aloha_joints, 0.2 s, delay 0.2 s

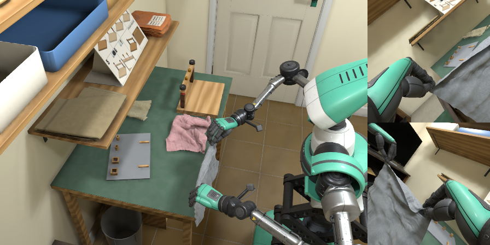R joints 88 62 -93 127 -13 -17 92, 506 -12 198, 47 53 -71, 47 53 71, 0, tips 13 39 125, 20 51 126, 4 49 125, -13 47 122, -28 49 110. L joints 98 102 -94 131 56 -19 32, 505 299 212, 50 -18 -85, -80 28 -53, 0, tips 12 -45 124, 21 -49 125, 4 -50 127, -13 -47 122, -28 -49 110. Torso joints 198. Base. Camera 360 1049 1286, 19 -71 -67, -97 -26 0
[1.717, 1.778, -1.640, 2.292, 0.980, -0.328, 0.566, 0.00, 0.012, -0.045, 0.124, 0.021, -0.049, 0.125, 0.004, -0.050, 0.127, -0.013, -0.047, 0.122, -0.028, -0.049, 0.110, 1.528, 1.085, -1.627, 2.218, -0.226, -0.297, 1.601, 0.00, 0.013, 0.039, 0.125, 0.020, 0.051, 0.126, 0.004, 0.049, 0.125, -0.013, 0.047, 0.122, -0.028, 0.049, 0.110, 0.198, 0.000, 0.000, 0.000]

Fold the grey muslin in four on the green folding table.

[1.711, 1.673, -1.643, 2.193, 0.943, -0.321, 0.606, 0.00, 0.017, -0.060, 0.117, 0.020, -0.039, 0.121, 0.005, -0.042, 0.122, -0.013, -0.047, 0.122, -0.028, -0.050, 0.110, 1.517, 1.027, -1.603, 2.104, -0.220, -0.242, 1.601, 0.00, 0.016, 0.061, 0.117, 0.019, 0.038, 0.121, 0.004, 0.044, 0.123, -0.013, 0.047, 0.122, -0.028, 0.050, 0.110, 0.198, 0.000, 0.000, 0.000]
